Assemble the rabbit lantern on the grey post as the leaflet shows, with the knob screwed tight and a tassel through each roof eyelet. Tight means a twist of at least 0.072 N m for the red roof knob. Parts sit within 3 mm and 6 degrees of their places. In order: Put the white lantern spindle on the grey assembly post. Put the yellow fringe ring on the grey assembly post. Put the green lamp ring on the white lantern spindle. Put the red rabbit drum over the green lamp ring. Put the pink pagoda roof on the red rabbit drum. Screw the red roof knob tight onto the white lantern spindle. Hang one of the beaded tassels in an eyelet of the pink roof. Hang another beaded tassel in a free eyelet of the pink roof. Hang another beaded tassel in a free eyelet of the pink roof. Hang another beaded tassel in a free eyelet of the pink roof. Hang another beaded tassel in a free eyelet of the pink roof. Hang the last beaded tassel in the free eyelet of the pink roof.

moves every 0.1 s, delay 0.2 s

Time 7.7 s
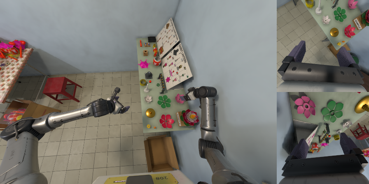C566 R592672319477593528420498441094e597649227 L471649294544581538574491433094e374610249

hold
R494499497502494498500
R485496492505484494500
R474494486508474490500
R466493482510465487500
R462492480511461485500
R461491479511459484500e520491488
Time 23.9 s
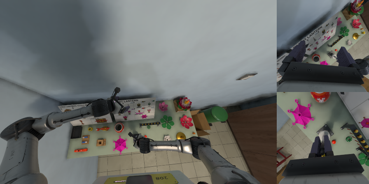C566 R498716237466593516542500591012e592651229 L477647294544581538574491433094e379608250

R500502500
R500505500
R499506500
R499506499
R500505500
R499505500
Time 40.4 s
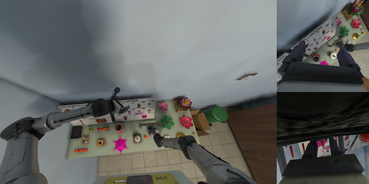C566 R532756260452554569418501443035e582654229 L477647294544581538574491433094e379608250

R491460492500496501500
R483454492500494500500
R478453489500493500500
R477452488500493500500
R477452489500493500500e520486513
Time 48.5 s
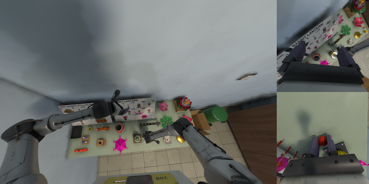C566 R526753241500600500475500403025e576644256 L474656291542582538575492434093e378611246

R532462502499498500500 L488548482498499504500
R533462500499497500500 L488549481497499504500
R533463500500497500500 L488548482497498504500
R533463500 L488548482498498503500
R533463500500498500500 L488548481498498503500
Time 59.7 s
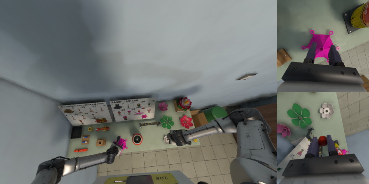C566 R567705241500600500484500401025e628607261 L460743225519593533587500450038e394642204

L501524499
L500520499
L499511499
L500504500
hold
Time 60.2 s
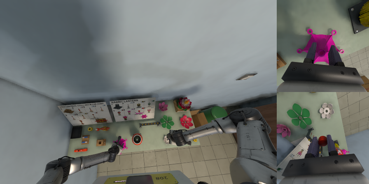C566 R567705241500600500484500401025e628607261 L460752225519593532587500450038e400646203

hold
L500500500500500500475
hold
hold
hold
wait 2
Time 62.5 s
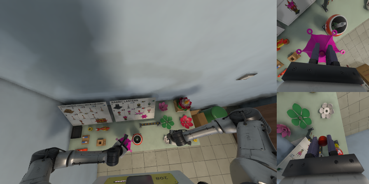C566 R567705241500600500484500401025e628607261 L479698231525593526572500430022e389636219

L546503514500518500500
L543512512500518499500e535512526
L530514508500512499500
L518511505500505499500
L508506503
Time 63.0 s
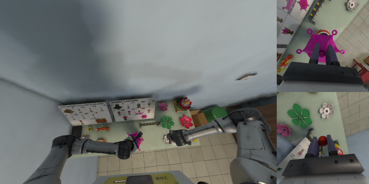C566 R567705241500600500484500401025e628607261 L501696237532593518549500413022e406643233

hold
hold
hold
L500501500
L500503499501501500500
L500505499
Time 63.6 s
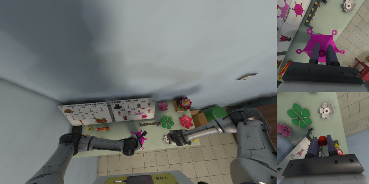C566 R567705241500600500484500401025e628607261 L504698238533593517547499412022e408643234

L499506499
L499506500
L499506500
L500506500
L501506500
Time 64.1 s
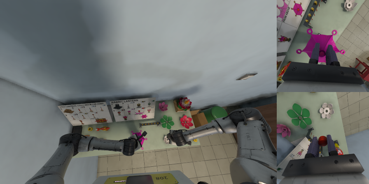C566 R567705241500600500484500401025e628607261 L504701238533593517546500411022e408644234

L500506500
L500506500
L500505500
L500505500
L500506500
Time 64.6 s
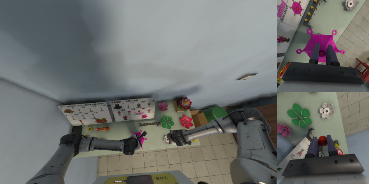C566 R567705241500600500484500401025e628607261 L504704238533593517546500411022e409644233

L500506500
L500506500
L500506500
L500506500
L500505500
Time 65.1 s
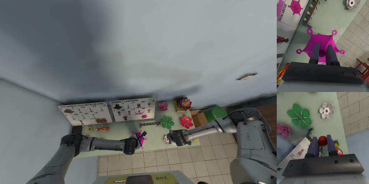C566 R567705241500600500484500401025e628607261 L504708238533593517546500411022e410645233

L500505500
L500506500
L500506500
L500504500
L500502500
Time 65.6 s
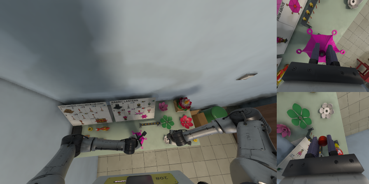C566 R567705241500600500484500401025e628607261 L504711238533593517546500411022e410645232

hold
hold
L500501500500500500515
L500501500500500500512
hold
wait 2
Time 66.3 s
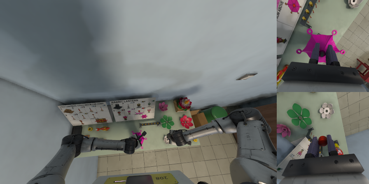C566 R567705241500600500484500401025e628607261 L504711238533593517546500411022e410645232

L500500500
R494500500 L495499499500497500500
R482500499 L483497496499490501500
R468500497 L471495489497482503500
R456500496 L463491481496476503500
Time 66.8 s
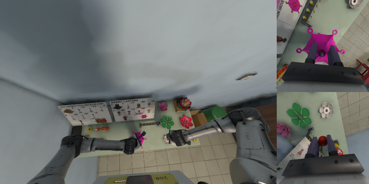C566 R564705241500600500484500401025e625609262 L501711237531593519552500414034e408645230

R451500495 L460489475497473503500
R447500496 L458488472498472503500
R447500495 L457488473499471503500
R447499496 L454489478500469503500
R447499496 L451493486501468502500
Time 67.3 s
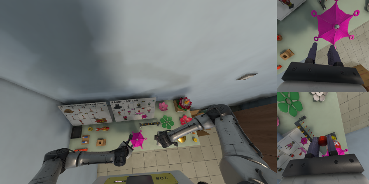C566 R538705239500600500484500401025e605622269 L480705224515596525586499449034e393641210

R447500496 L449497497502469501500
R447500496e454518501 L448500507503469501500
R450500496e456515498 L449503514504470501500
R457499496e461511498 L451504515505471501500
R466499498 L452504514506472500500
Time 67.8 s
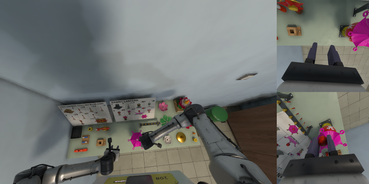C566 R510705237500600500484500401025e579632271 L453704224496595532600502505034e379630197

R478500498 L458502509506475500500
L468500504505481500500
R499500500 L480499501503488500500
L491500500502494500500
hold
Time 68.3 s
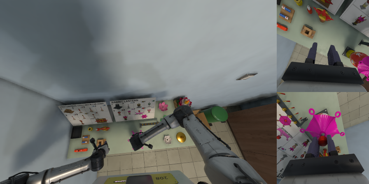C566 R500705236500600500484500401025e570634271 L433705228483591537590500543034e372622192

hold
hold
R500505500
R501510500499500500500
R500511500
R500509500
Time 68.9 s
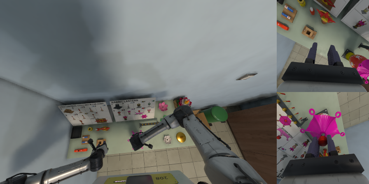C566 R500706236500600500484500401025e570634270 L432705228482591537589500545034e372622192

R500506499
hold
hold
hold
R500501500500511500500
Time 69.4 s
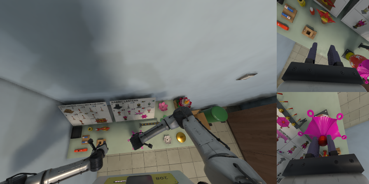C566 R500709236500600500484500401025e569635269 L432705228482591537590500545034e372622192

R500501500500525500500
R500501500500540500500
R500501500500550500500
R501501500500556500500
R501501500500557500500e516521462
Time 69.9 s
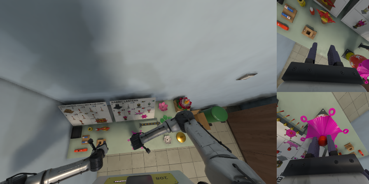C566 R500709236500600499436500423025e575641261 L433705228482591537590500545034e372622192

R500501500500557500500
R500501500500557500500
R500501500500557500500
R500501500500557499500
R500501500500557499500
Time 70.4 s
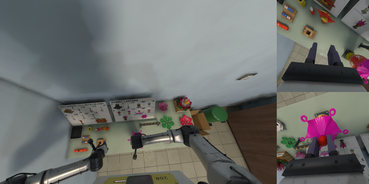C566 R500709236499600499401500517025e581650241 L433705228482591537590500545034e372622192

R501501500501556499500
R501501500501556499500
R500501500500556500500
R500501500500557500500
R500501500500557500500
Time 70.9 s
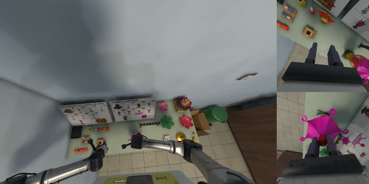C566 R500709236500600499465500594025e580656220 L432705228482591537589500545034e372622192

R500501500500556499500
R500501500500556499500
R500501500500556499500
R500501499500556500500
R500501500500557500500
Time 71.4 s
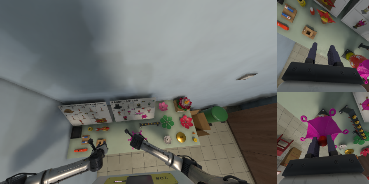C566 R500709236500600499564501577025e572657197 L432705228482591537589500545034e372622192

R500501500500557499500
R499501500500556499500
R500501500501554499500
R500501500501545500500
R500501500500532500514
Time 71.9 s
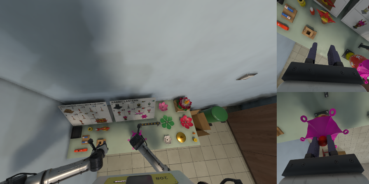C566 R500710236500600499599500484025e555652176 L432705228482591537589500545034e372622192

R500501500500517500509
hold
hold
hold
hold
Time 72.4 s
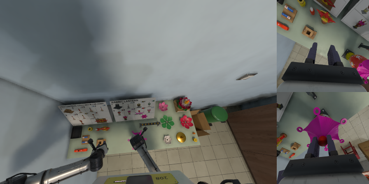C566 R501710235500600499589500454034e549650171 L433705228482591537590500545034e372622192

R499499501500500500500
hold
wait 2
R500500500500488500500
R500500500500475500500
R500500501500460500500e529511524
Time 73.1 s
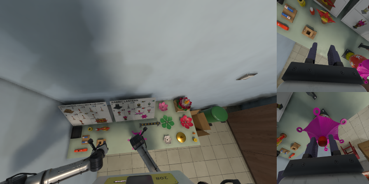C566 R500710236500600499590500456034e550650172 L432705228482591537590500545034e372622192

R500500500500449500500
R501500500500445500500
R500500500500444501500 L500500500
R500500500500444501500
R500501501500443500500
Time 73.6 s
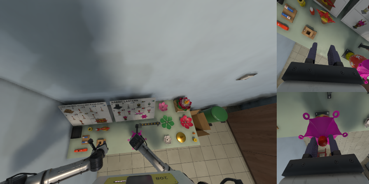C566 R500710236500600500593500537034e566656188 L433705228482591537590500545034e372622192

R500501500499443500500
R500500500499444500500
R501500500500444500500
R500500500500444501500
R500500501499444501500
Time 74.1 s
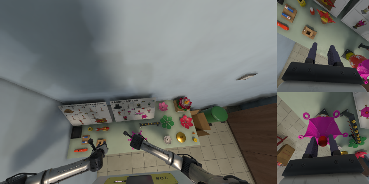C566 R500710236500600500513500599034e578657210 L432705228482591537590500545034e372622192

R500500501499444500500
R500500500500444500500
R499499500500444500500
R499499500500444500500
R500500501500444501500
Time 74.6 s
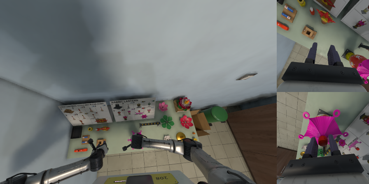C566 R500710236500600500421500561034e581653232 L432705228482591537590500545034e372622192

R500500500499444501500
R500500500499443500500
R499500500500443500500
R499500500500444500500
R500500500500444500500
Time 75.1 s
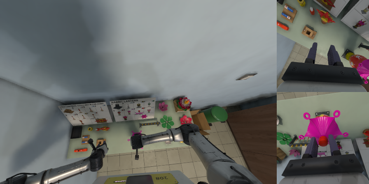C566 R500710236500600500408500462034e578645253 L432705228482591537590500545034e372622192

R500500501500446500500
R500499500499456500500
R500499500499468500486
R500500500500483500500
R500500500500494500500
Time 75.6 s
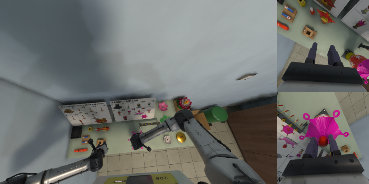C566 R500710236500600500475500403034e570636269 L432705228482591537590500545034e372622192

hold
R500500500
hold
R500500500500500500494
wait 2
R500500500500512500500
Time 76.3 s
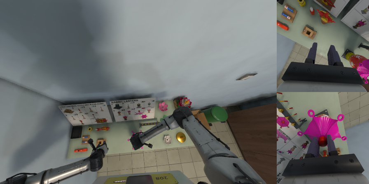C566 R500710236500600500485500401025e569635269 L432705228482591537590500545034e372622192

R500500500500526500500
R500500499500540500500
R500500500500550500500
R500500500500555500500
R500500500500556500500e515521463
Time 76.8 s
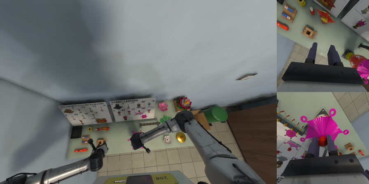C566 R500710236500600500436500423025e575641261 L432705228482591537590500545034e372622192

R500500500500556500500
R500500499500556500500
R500500500500556500500
R500500500500556500500
R500501500500557500500
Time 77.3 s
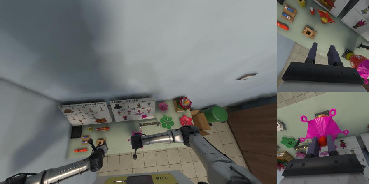C566 R500710236500600499401500517025e581650241 L432704228482591537590500545034e372622192

R499501500500557500500
R499500500500556499500
R500500500500556499500
R500500500500556500500
R500500499500556500500
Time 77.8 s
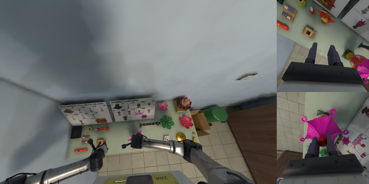C566 R500710236500600499466501594025e580656220 L432705228482591537589500545034e372622192

R500500500500556500500
R499500500500556499500
R499500500500556499500
R500500500500556500500
R500500500500556500500
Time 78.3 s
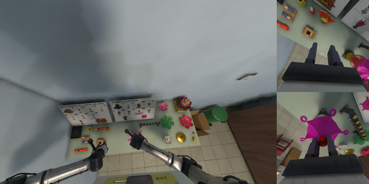C566 R500710236500600499564500577025e572657197 L432705228482591537589500545034e372622192

R500500500500557500500
R500500500500557500500
R500500499500554500500
R500500499500544499500
R500500500500532499514
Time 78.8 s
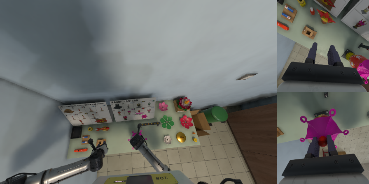C566 R500710236499600499599500483025e555652176 L432705228482591537589500545034e372622192

R500500500500517500509
hold
R500500500
R499500500500500500500
hold
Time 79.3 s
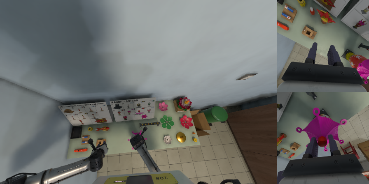C566 R501710236500600499589500455034e549650172 L432705228482591537590500545034e372622192

hold
hold
R500500500500488500500
R500500501500475500500
R501500501501460500500e530512524
R500500500500449500500
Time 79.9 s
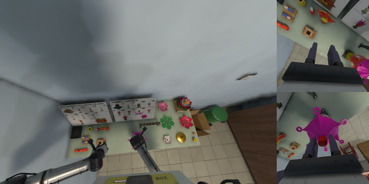C566 R500710235500600499594500465034e552651174 L432704228482591537590500545034e372622192

R501500500500445500500
R500500501500444501500
R500500500500444501500
R500500500500443500500
R500500500500443500500
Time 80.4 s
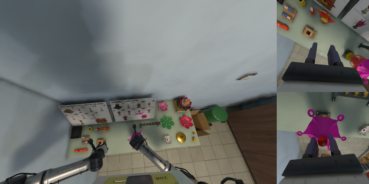C566 R500710236500600500583500556034e569657192 L432705228482591537590500545034e372622192

R500500501499444500500
R500500500499444500500
R500500500500444500500
R500500500500444500500
R500500501499444500500
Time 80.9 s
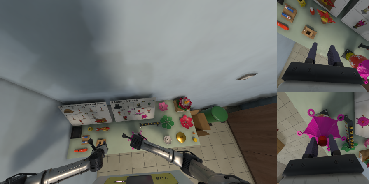C566 R500710236500600500492500600034e579657215 L432705228482591537590500545034e372622192

R500500501499444500500
R500500500499444501500
R499500500500444501500
R500500500500444500500
R500499500500444500500
